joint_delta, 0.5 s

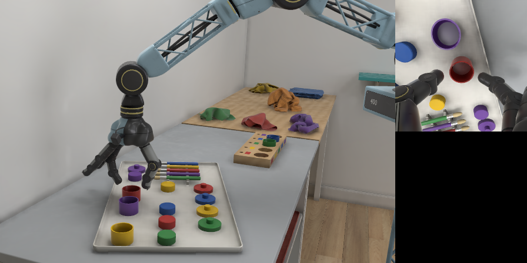R joints -4 64 -5 63 5 53 29, 921 27 67, 0 0 -100, 86 -51 0, 62, tips 0 -44 176, 30 123 159, 0 41 178, -30 124 157. Torso joints 553. Base. Camera 963 1181 510, -18 -95 -25, -98 18 4

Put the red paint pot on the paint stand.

R500517501496501486500478t500512500i500502498m500487500r500500500 B500500500
